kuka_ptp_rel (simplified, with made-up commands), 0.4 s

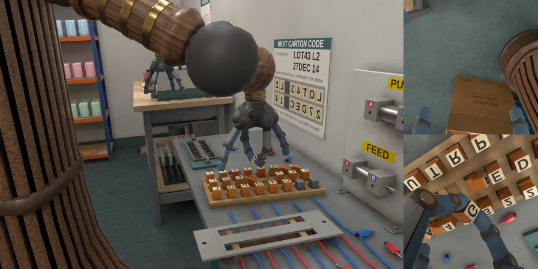R joints 30 63 -101 105 61 -87 -36, 565 -3 922, 0 0 -100, -41 91 0, 16, tips 0 -19 179, 115 0 177, 1 16 177, -115 0 177. L joints 107 119 -142 114 106 -34 143, 211 743 1023, 0 0 -100, 93 -38 0, 195, tips 0 110 179, 110 0 179, 0 -110 179, -110 0 179. Torso joints 477. Base. Camera 413 -862 1271, -1 96 -30, 100 -1 -5

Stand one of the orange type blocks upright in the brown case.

R: PTP_REL {A1 0.12, A2 0.02, A3 0.04, A4 0.23, A5 0.02, A6 -0.14, A7 0.07}
R: GRIP(0.6)
